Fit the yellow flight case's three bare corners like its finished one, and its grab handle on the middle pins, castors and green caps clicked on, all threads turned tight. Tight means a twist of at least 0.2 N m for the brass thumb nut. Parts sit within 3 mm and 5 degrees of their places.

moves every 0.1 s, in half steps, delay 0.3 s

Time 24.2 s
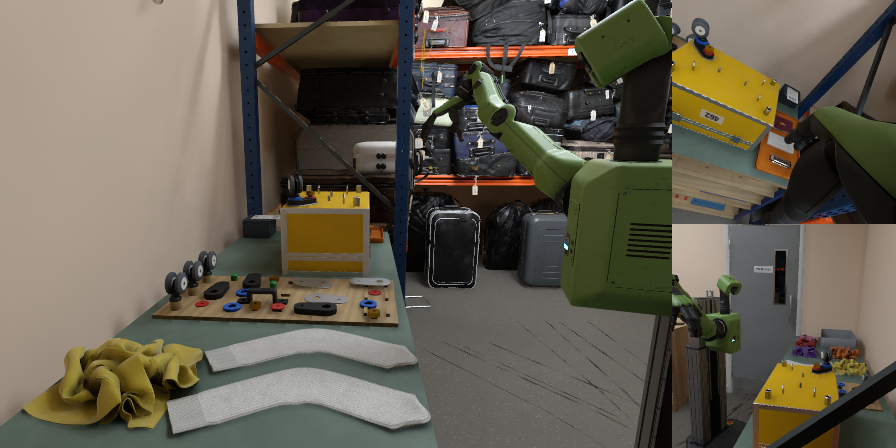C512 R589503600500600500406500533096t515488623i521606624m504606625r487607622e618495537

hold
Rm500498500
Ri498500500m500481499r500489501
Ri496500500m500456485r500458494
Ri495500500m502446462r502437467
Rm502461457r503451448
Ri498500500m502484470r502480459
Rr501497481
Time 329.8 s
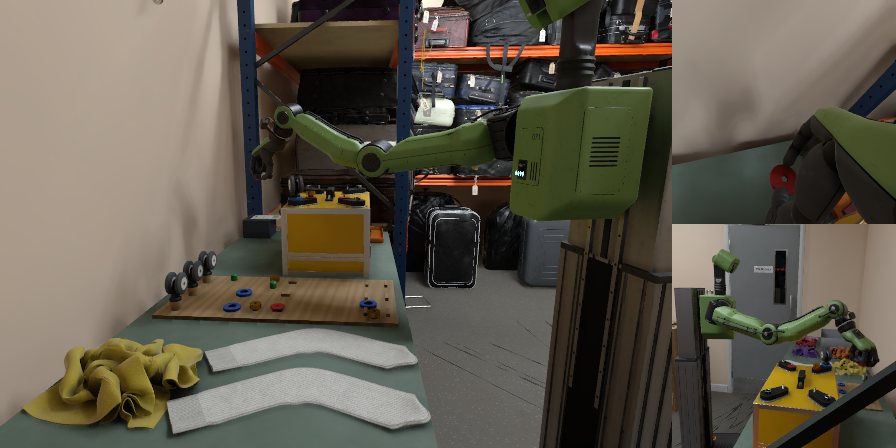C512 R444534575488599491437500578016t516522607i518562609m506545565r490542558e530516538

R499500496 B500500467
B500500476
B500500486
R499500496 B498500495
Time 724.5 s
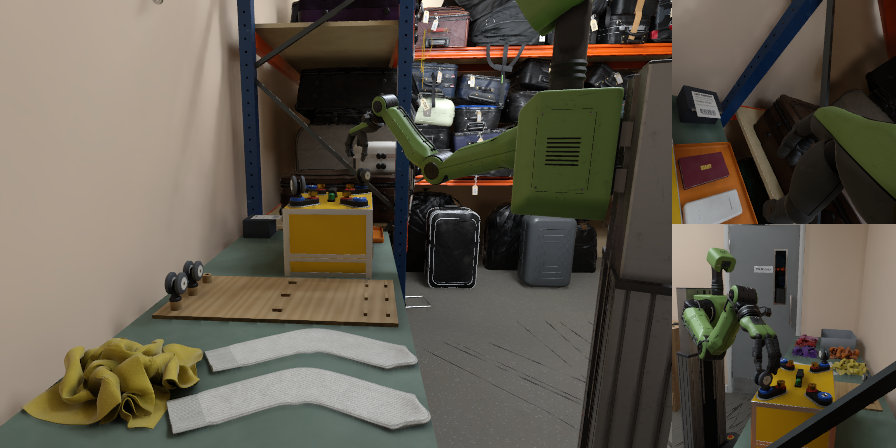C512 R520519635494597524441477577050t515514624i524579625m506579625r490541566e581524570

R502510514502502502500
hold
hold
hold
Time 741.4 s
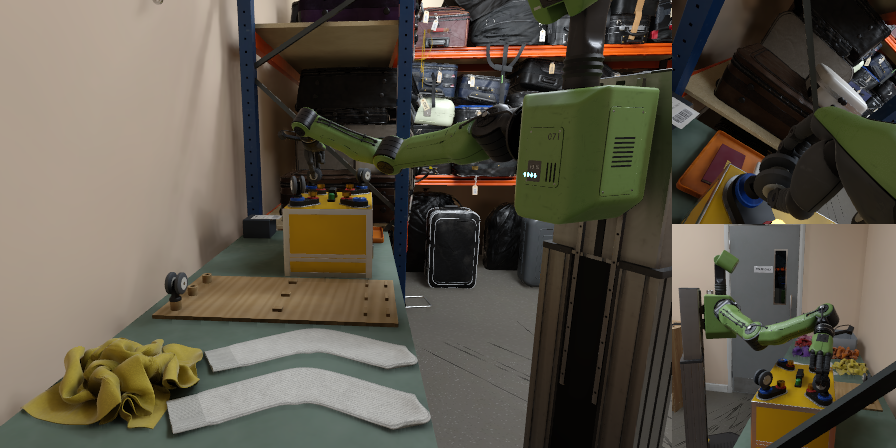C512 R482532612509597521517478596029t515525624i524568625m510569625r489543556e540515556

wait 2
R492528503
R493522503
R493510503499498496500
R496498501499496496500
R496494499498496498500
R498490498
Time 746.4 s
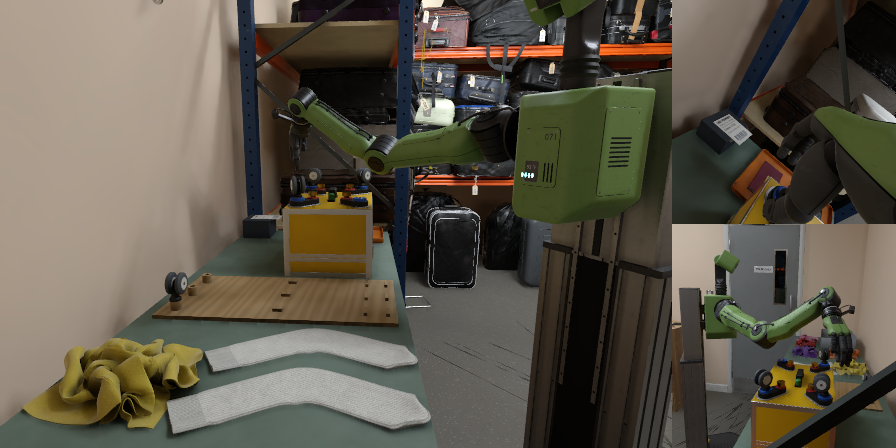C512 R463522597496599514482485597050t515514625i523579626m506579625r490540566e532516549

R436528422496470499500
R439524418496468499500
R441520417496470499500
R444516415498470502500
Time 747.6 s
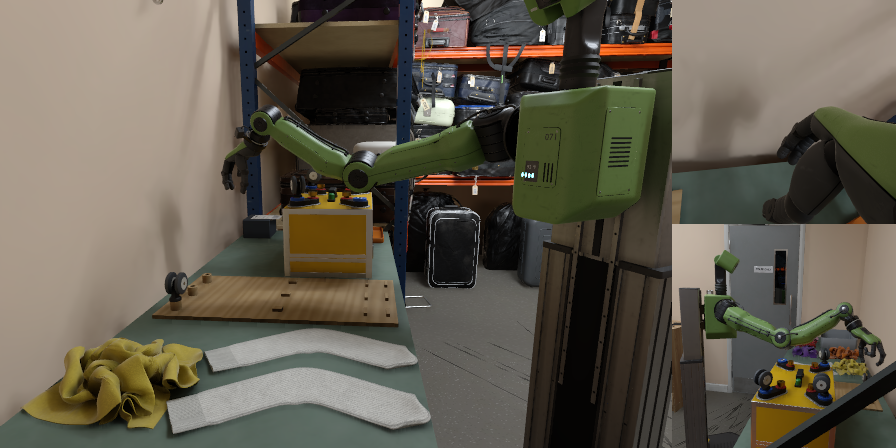C512 R427536544490599503426490566050t515514625i523579626m506579625r490540566e517524522

R468492400501472506500
R470490399501474506500
R472486397501474508500
R476486398501474508500
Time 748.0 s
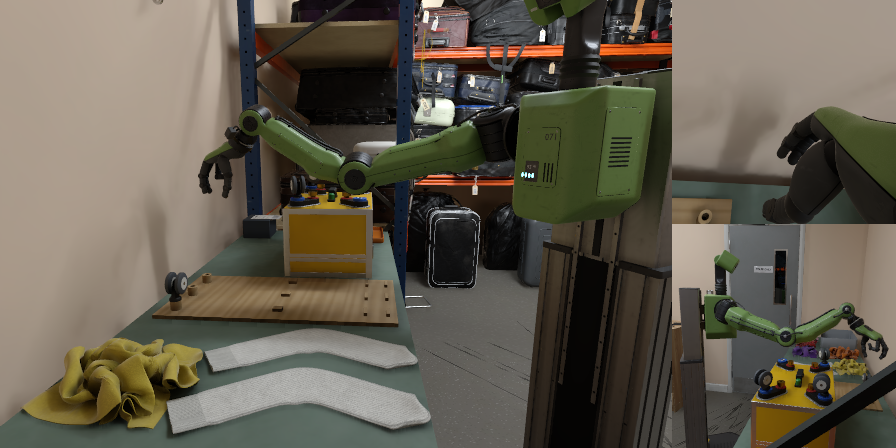C512 R419536523486599501414488549050t515514625i523579626m506579625r490540566e513524511

R480482398501474508500
R482482398501474508500
R486484401503476508500
R489490409503478508500
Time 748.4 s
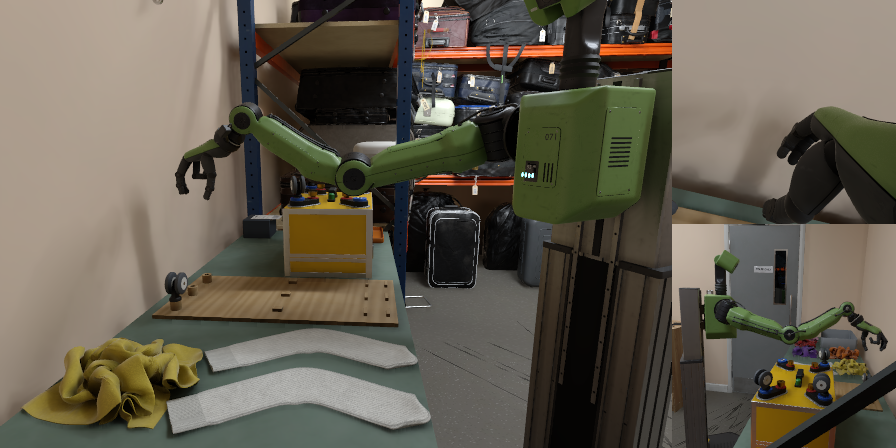C512 R413533501481598499406482530050t515514625i523579626m506579625r490540566e511523500

R494520432501484506500
R496552457501492504500
R497582479
R499596494
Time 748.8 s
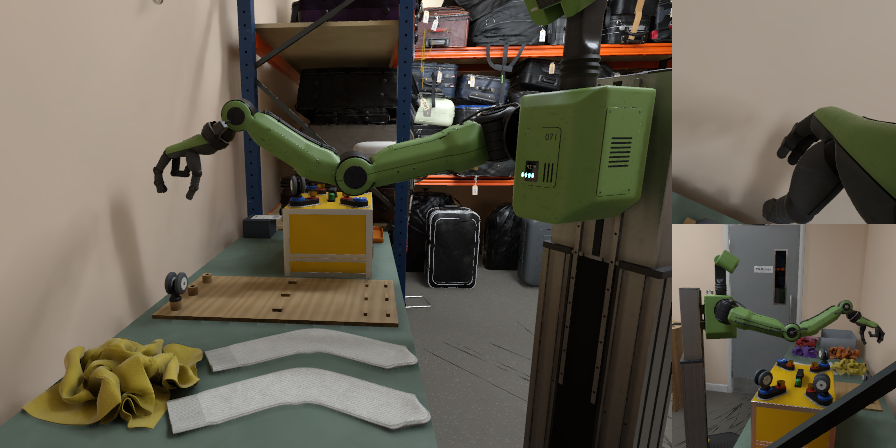C512 R410530480476597497404476512050t515514625i523579626m506579625r490540566e510522490

R500604498
R500602498
R500590500
R502574500
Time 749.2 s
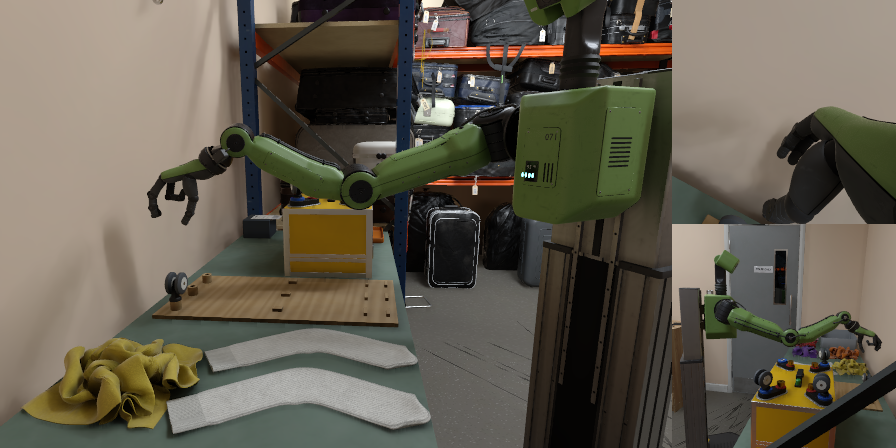C512 R409549475474597497404474508050t515514625i523579626m506579625r490540566e514534488

R502548500500500502500
R500524500
R500508500500500500500
hold
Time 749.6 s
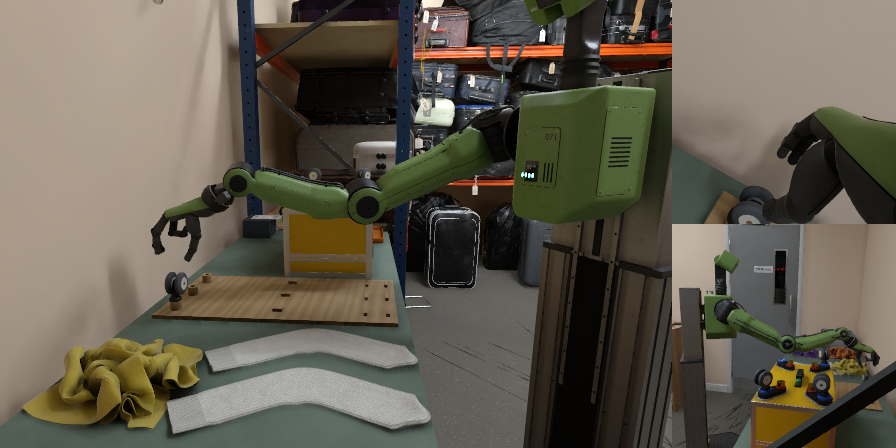C512 R409567474474596496404474508050t515514625i523579626m506579625r490540566e517540489

hold
hold
hold
R500508500
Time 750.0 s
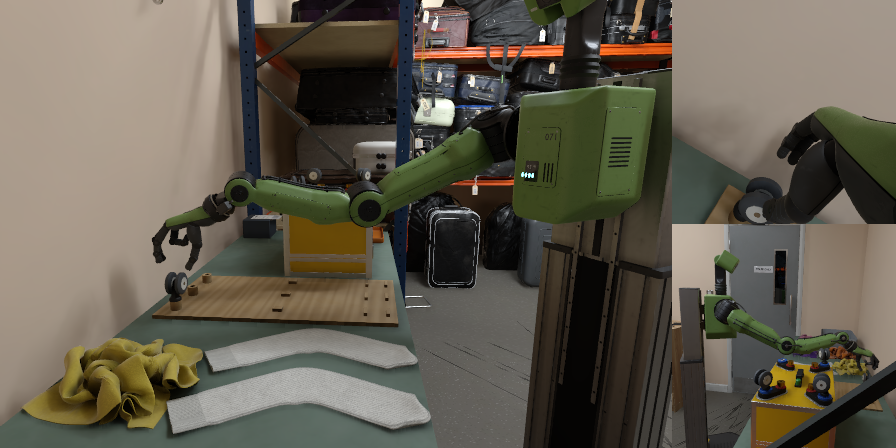C512 R409569474474596496404474508050t515514625i523579626m506579625r490540566e517540489

R500518502
R500532502498502500500
R498540502
R498538500498500500500
R500530500
R502520500
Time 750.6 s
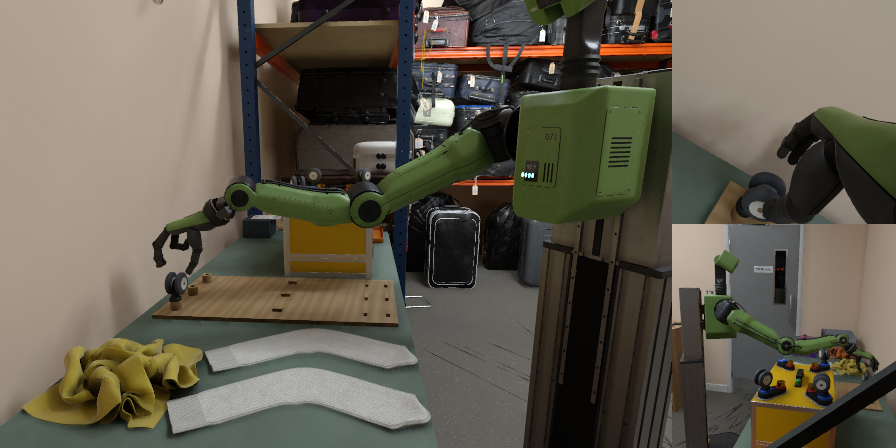C512 R409573475474596495404474509050t515514625i523579626m506579625r490540566e517540489

R500510500
R500504500
hold
hold
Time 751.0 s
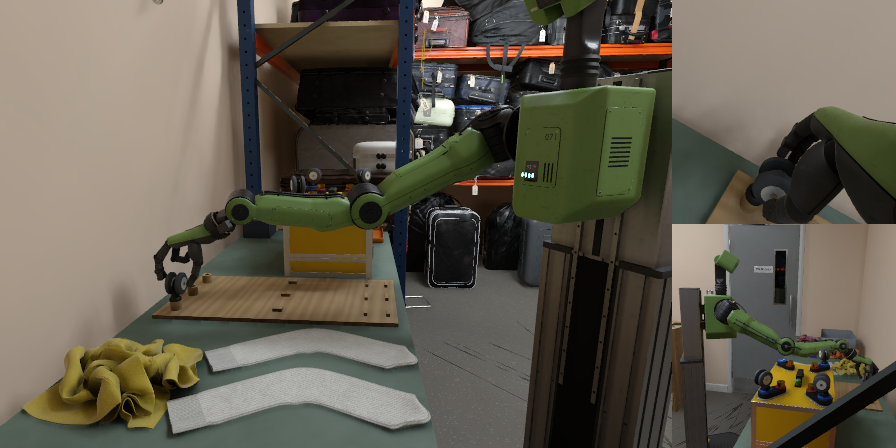C512 R409579475474596495404474509050t515514625i523579626m506579625r490540566e518541488

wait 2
Rt500506500i500495500m500495500
hold
Ri500495500m500495500
Rt500505500i500495500m500495500
Rt500504500i500495500m500495500
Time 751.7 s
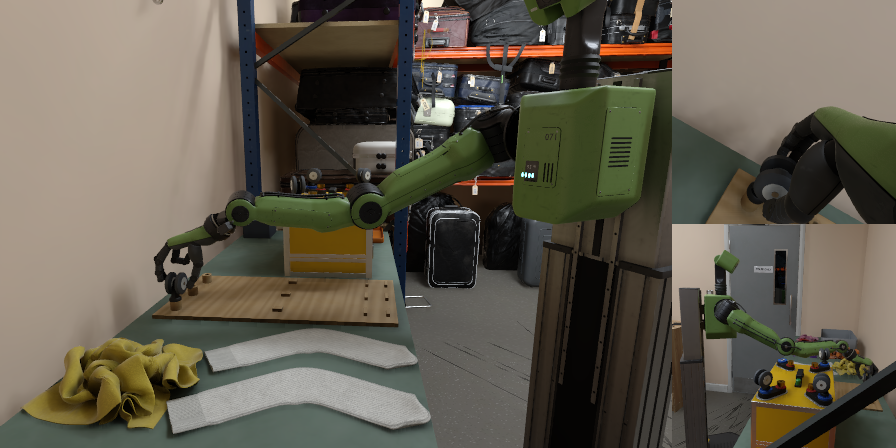C512 R409580475474596495404474509048t515515625i523578626m506578625r490540566e518541488

Rt500505500i500494500m500495500
Rt500500499i500499500m500495500
Rt500507498i500497499m500498499
Rt501519496i499492498m500494498r500501498
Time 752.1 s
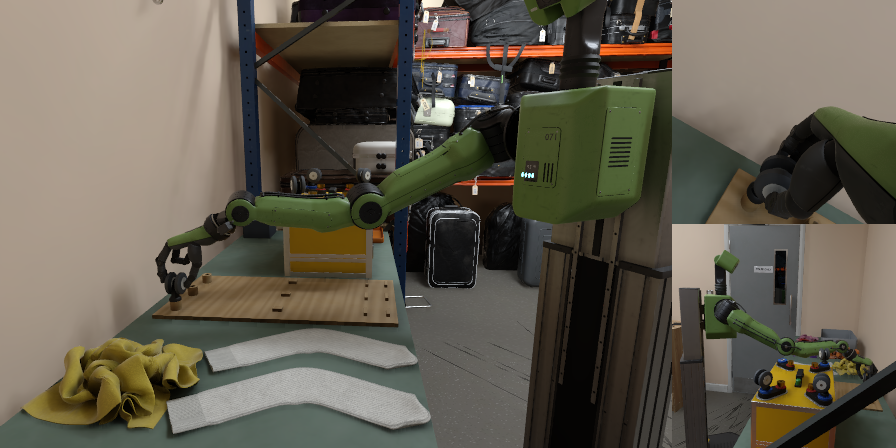C512 R409580475474596495404474509035t515521625i524571626m506571625r490540566e518541488

Rt503529492i499487497m500490496r500500497
R500496500t503529491i498486496m500488495r500500497
R500492500t503529491i498484496m499486495r500500497
R500476500r500500497
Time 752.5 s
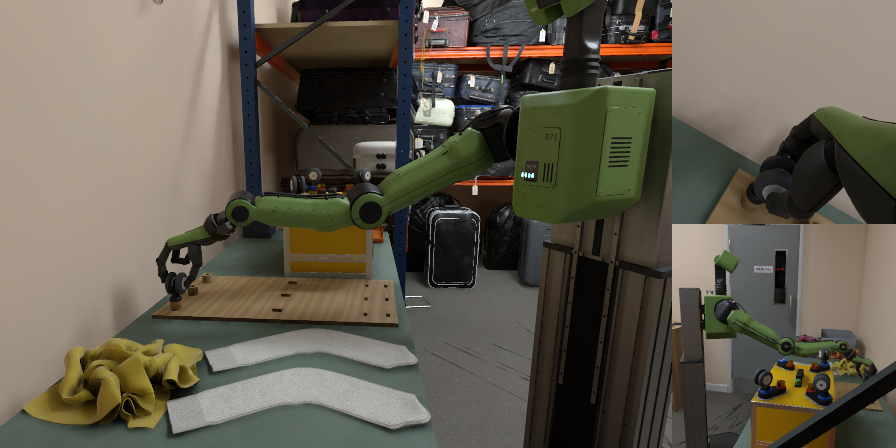C512 R409580475474596495404474509032t515523624i524569625m506570625r490540565e518541488

R500454500r500500497
R500446500r500501497
R500454500500500500500
R500474500500500500500
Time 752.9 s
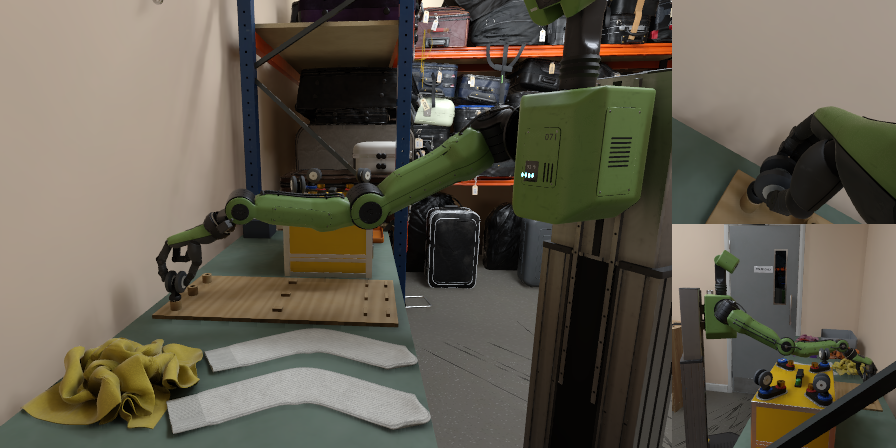C512 R409578475474596495404475509030t515523624i524568626m506569625r490540561e518541488

R500490500r500501498
hold
hold
hold
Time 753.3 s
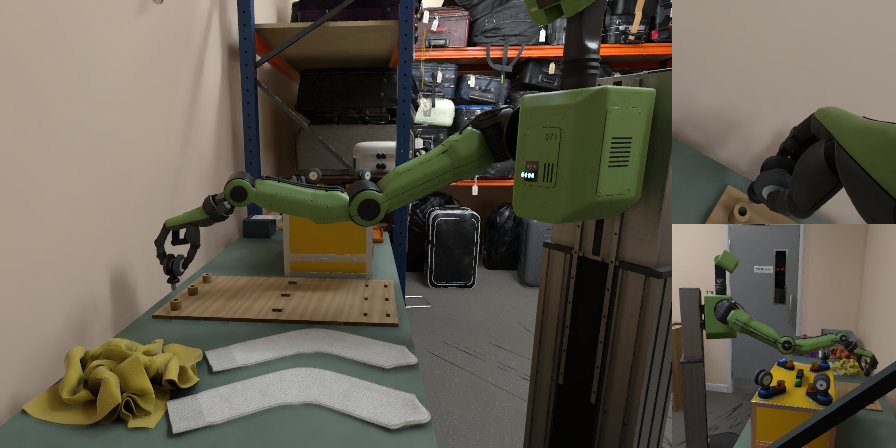C512 R409569475474596495404474510030t515523624i524568626m506568625r490541558e517539489

hold
R503492490500498500500
R507482477500496500500
R514464456500492498500
R523450437500490498500
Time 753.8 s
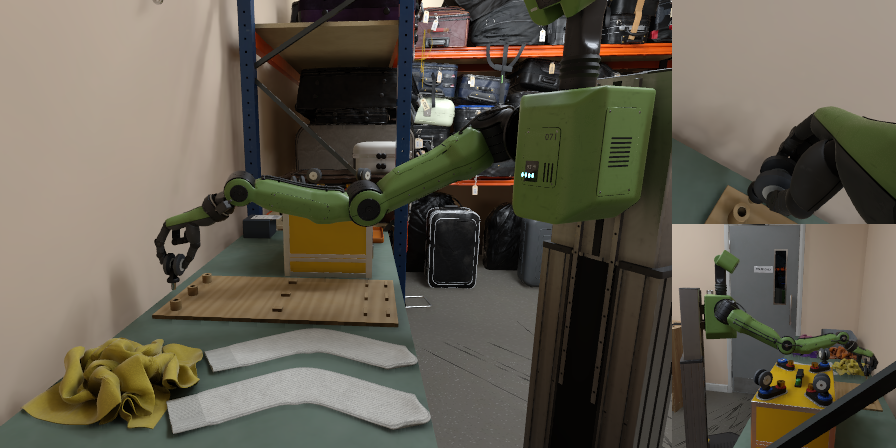C512 R409568474474596495404474509030t515523624i524568626m506568625r490542556e517539489

R531440426498488498500
R537440427498488498500
R541436427500486498500
R544438432501486496500
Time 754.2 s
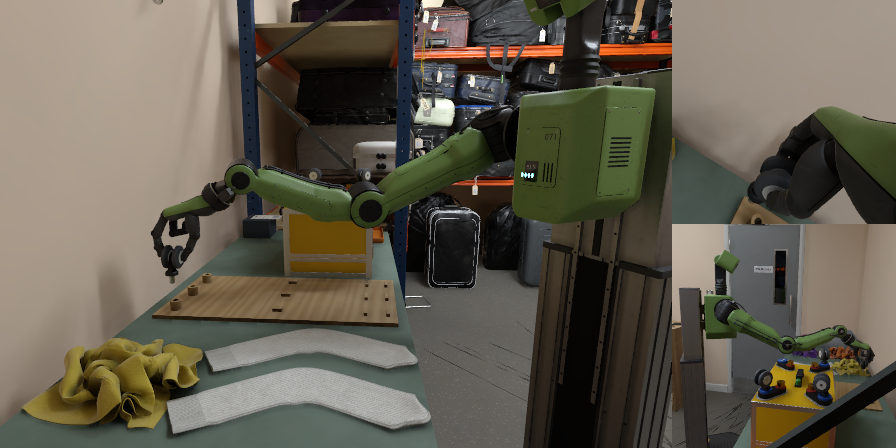C512 R414559462475597493403476502030t515523625i524568626m506568625r490542556e517540484

R548436432500486498500
R552436435498486498500
R559438440498486498500
R563438444500484498500
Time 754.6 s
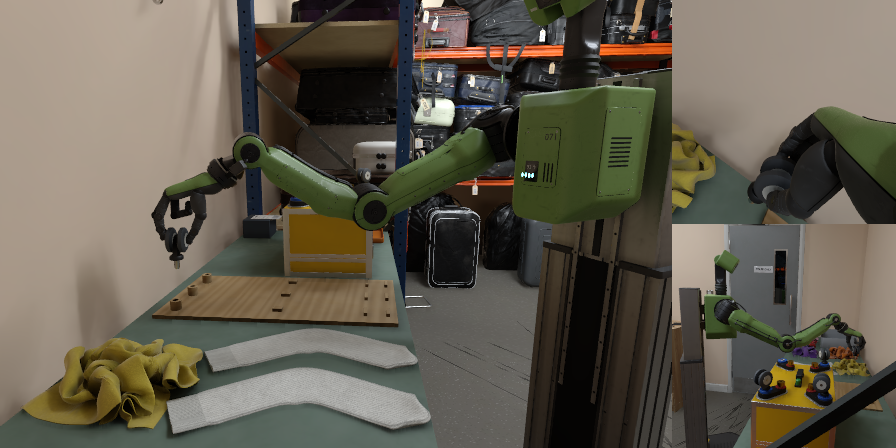C512 R422547449478597491403477493030t515523625i523568626m506568625r490542556e518540478

R566440447500484498500
R570440451500484498500
R575442456500484498500
R576444461498484498500
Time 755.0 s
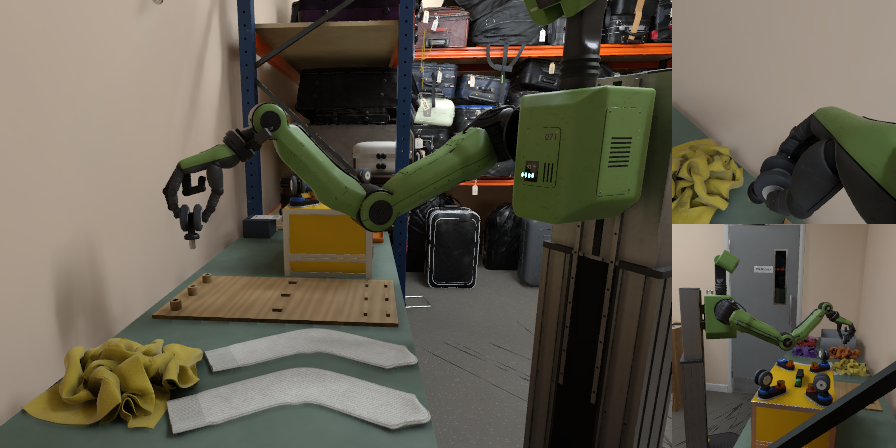C512 R435533436480597488404478482030t515523625i523568626m506568625r490542556e519539470

R576450466498486498500
R573456472500486498500
R553470481500490498500
R530482490500494500500
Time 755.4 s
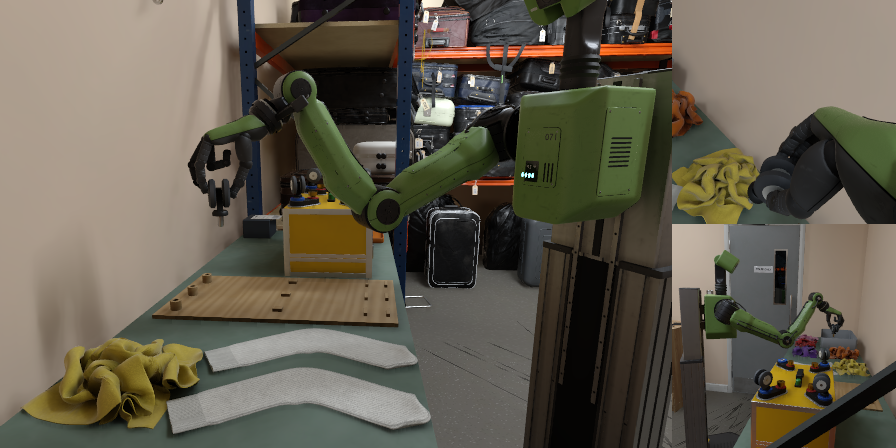C512 R453520427482597485407479471030t515523625i523568626m506568625r490542556e522537461

R513494494
hold
hold
hold
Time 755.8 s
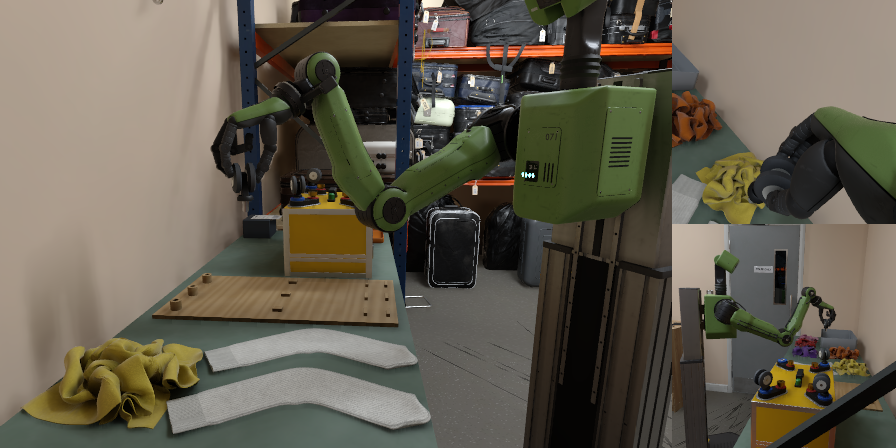C512 R461516424483597484409478466030t515523625i523568626m506568625r490542556e523537458

R500498500 B500500497
B500500486
B500500470
R499500504 B500500455
B500500444
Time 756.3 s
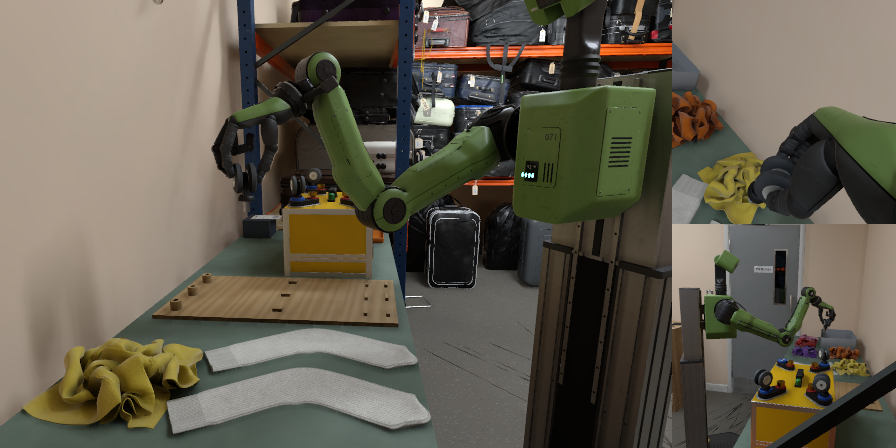C512 R461516424483597484409479466030t515523625i523568626m506568625r490542556e523537458

R502498502 B500500435
R502498500 B500500430
R502498500 B500500429
B500500431
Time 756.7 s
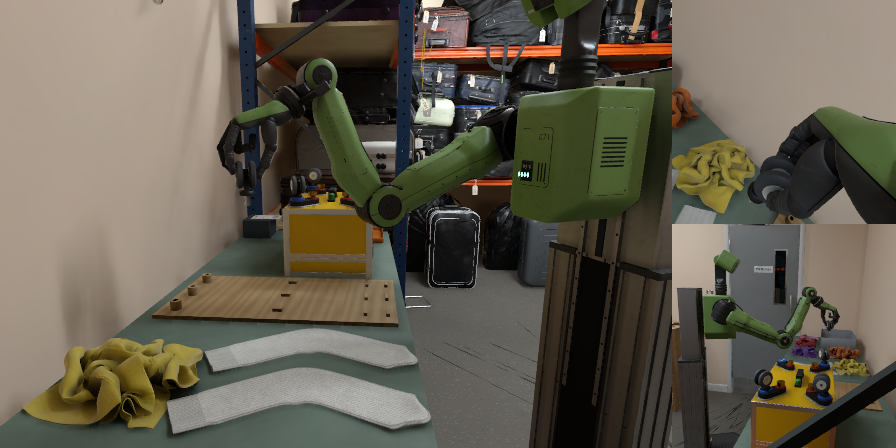C512 R458516445482597487405479477030t515523625i523568626m506568625r490542556e524537470

B500500437
B500500446
B500500458
B500500471
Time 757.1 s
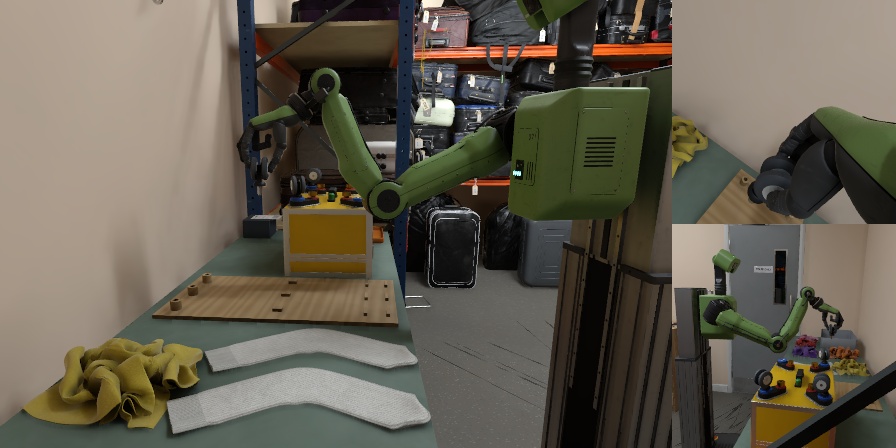C512 R459516481479597491402479498030t515523625i523568626m506568625r490542556e528537492

R498500498 B500500487
R499500496 B493500498
Rt504530490m500488496r500501499 B480500501
B465500501
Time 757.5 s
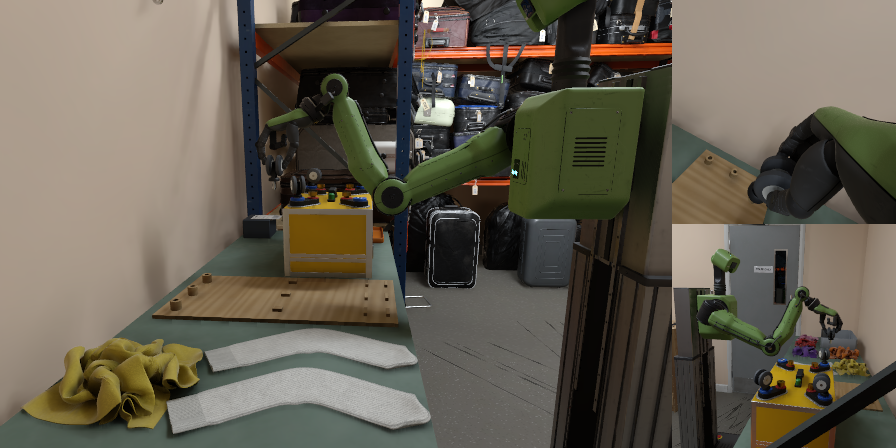C512 R464516503478597493403479511030t515523625i523568626m506568625r490542556e534537504

B453500500
B446500500
B445500500
B450500500
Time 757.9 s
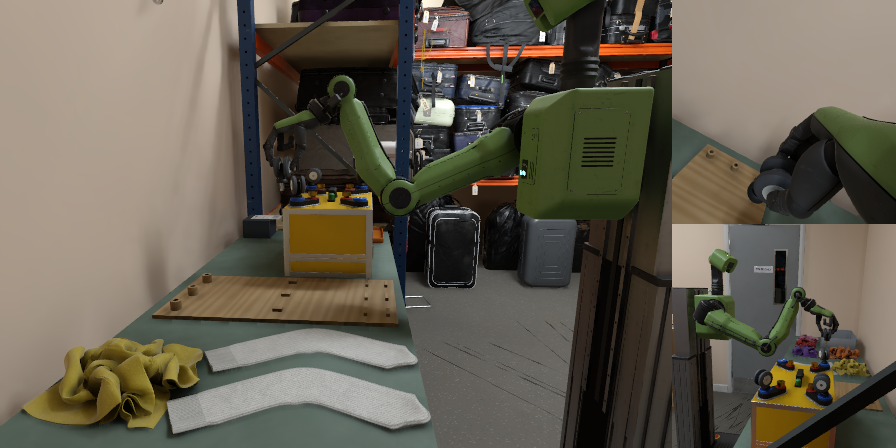C512 R470517502479597493403479511030t515523624i524568626m506568625r490543556e542537504

B459500500
B473500500
B489500499
B499500489
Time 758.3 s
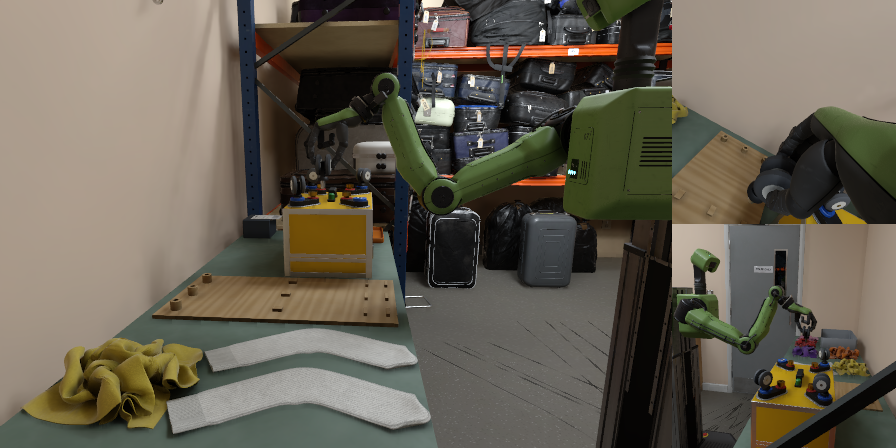C512 R495515501478597494403479511030t515523624i524568626m506569625r490543555e565537502

R490506501500500498500 B501500473
R499500504 B501500455
B500500444
B500500440
